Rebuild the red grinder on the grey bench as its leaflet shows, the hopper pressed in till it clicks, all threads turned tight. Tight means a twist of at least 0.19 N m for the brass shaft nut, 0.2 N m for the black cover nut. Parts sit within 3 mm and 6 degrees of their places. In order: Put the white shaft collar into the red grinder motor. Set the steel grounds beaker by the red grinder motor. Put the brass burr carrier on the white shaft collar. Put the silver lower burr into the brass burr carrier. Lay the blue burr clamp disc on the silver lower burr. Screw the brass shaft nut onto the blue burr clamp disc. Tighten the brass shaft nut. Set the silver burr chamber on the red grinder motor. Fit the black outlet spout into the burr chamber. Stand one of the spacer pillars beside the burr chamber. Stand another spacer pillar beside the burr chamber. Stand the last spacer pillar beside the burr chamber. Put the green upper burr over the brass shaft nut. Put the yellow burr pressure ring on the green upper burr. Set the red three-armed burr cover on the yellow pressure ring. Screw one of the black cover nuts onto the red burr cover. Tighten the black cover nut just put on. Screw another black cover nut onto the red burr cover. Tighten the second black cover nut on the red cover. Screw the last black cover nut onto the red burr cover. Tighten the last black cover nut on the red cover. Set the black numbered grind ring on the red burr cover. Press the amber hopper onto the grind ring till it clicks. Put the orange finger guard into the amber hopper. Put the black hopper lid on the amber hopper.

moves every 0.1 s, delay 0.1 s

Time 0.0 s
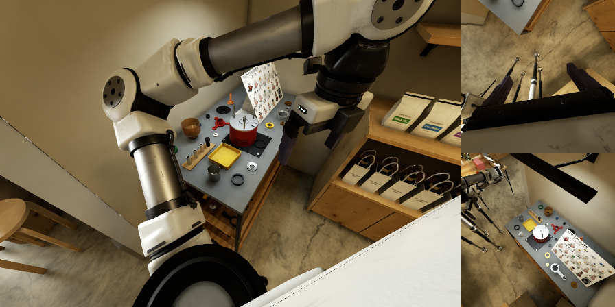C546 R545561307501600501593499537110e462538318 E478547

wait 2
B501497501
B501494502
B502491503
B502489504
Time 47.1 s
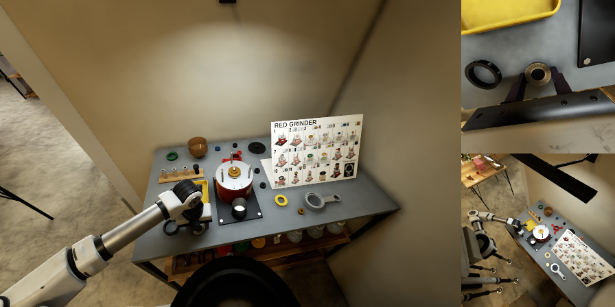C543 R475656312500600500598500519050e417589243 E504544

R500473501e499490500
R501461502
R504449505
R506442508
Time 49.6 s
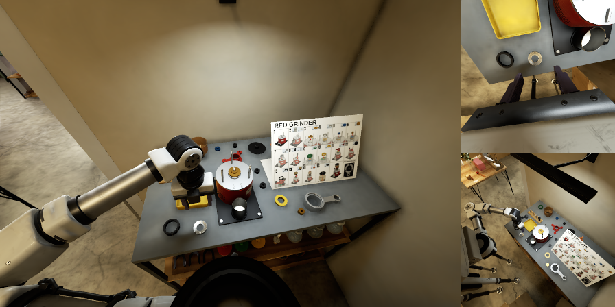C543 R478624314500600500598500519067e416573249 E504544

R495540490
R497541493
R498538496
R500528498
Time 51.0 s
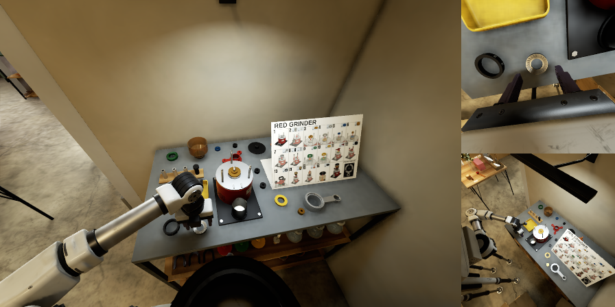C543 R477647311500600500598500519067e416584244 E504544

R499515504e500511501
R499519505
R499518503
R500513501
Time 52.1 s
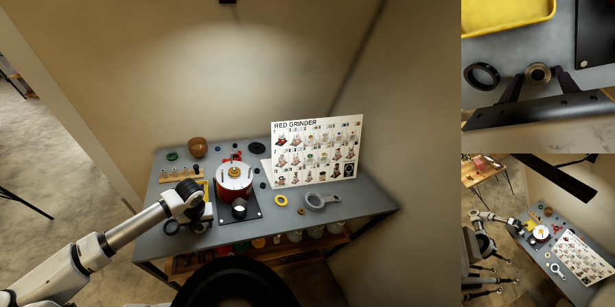C543 R476656313500600500598500519067e417589245 E504544

hold
hold
hold
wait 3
R500494500
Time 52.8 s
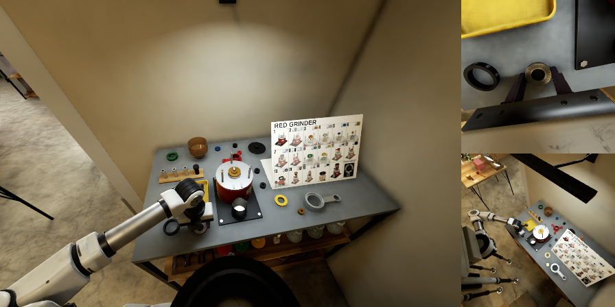C543 R476656313500600500598500519049e417589245 E504544

R500486500
R500473501
R501461502e499484503
R503449505
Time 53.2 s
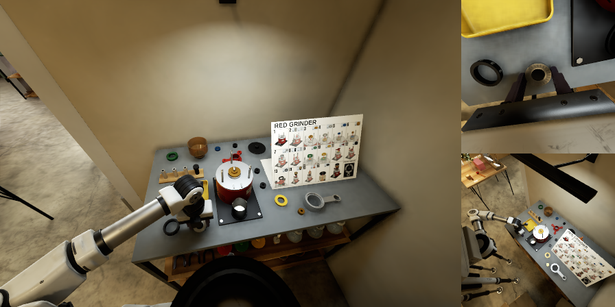C543 R476648313500600500598500519049e416584246 E504544

R505442508
R509440513
R514441518
R519446525
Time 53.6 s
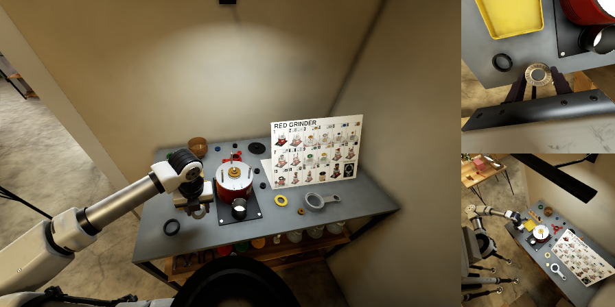C543 R479624317500600500598500519049e417571255 E504544

R525451531
R530461537
R533470541
R533480543
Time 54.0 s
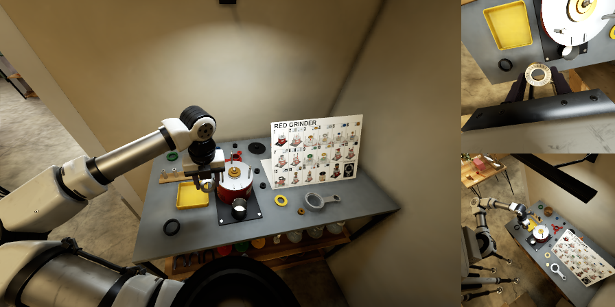C543 R490605331500600500598500518049e423560276 E504544

R532488542501500500500
R529497537
R526505532
R520516525
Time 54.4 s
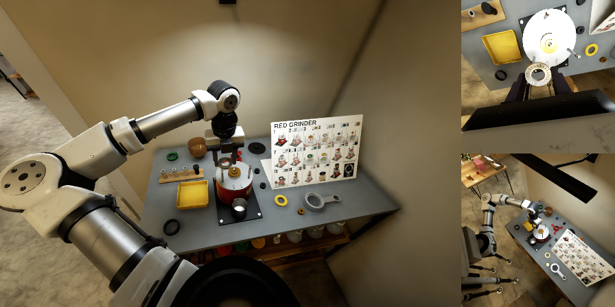C543 R503601347500600500598500518049e434556294 E504544

R514524518
R508529510
R503530505501500500500
R501525501
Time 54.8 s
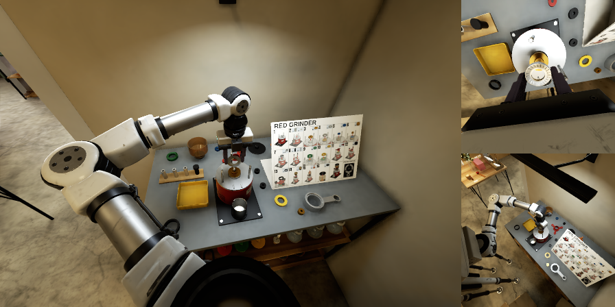C543 R509610353500600500598500518049e436560300 E504544

R500519500
R500511500
R500506500
R500502500
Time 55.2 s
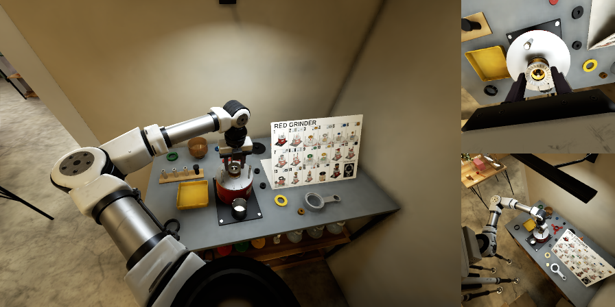C543 R509618354500600501598500518049e436564301 E504544

hold
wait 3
R500501500
R500503500
R500505500
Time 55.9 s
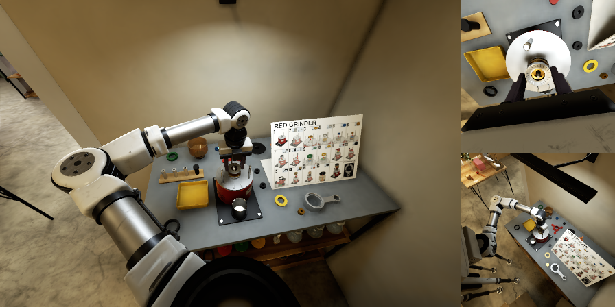C543 R509619354500600501598500518049e436564301 E504544

R500506499
R500506499
R500506500
R500504500
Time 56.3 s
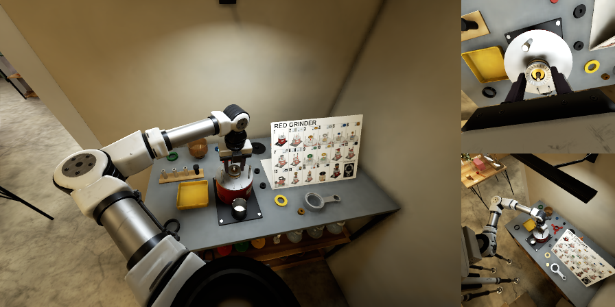C543 R509621354500600501598500518049e436565301 E504544

R500502500
R500500500
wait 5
R500500500500500500512
hold
hold
hold
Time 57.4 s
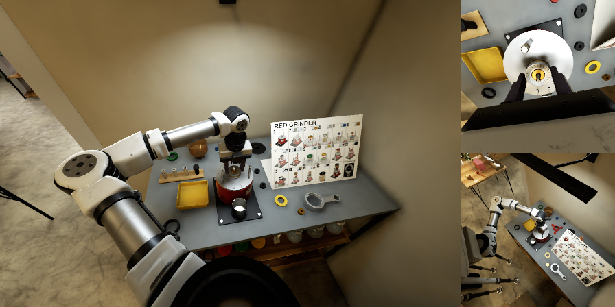C543 R509622354500600501598500518049e436566301 E504544

hold
hold
R500498500
R500494500
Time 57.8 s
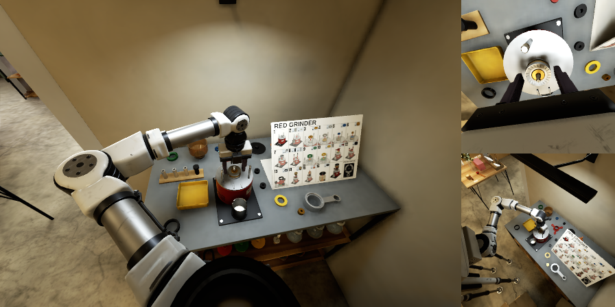C543 R509622354500600501598500518061e436565301 E504544

R500486500
R500476500
R500468500
R500465501
